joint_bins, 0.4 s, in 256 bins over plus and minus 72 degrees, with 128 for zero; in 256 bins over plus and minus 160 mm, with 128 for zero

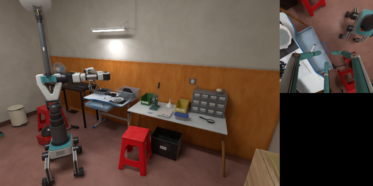R joints 99 102 -87 139 93 -94 -36, 351 -453 313, 0 0 -100, 28 96 0, 43, tips 0 -28 200, 24 14 199, -24 14 199. Torso joints 259. Base. Camera -1691 -282 933, 87 -38 -32, -40 -92 1

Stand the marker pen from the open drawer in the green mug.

117 125 118 115 115 145 119 63 128 128 128 128 128 128 128 128 128 128 128 128 128
